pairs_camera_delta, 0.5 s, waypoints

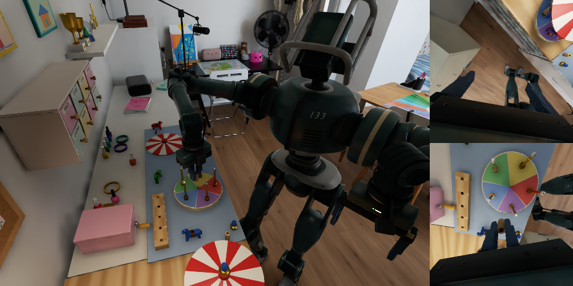R -66 112 821, 1 82 58, 78 -37 50, 16. L 329 207 528, 1 82 58, -70 -41 58, 110. Base. Camera 744, -1 -82 -58

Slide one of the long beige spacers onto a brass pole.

R: position x=-47 y=-3 z=+28 rotation rx=-0.3 ry=-0.1 rz=+0.2 grip=-15 | L: position x=+0 y=+0 z=+0 | base forward=+0 left=+0 turn_left=+0.0
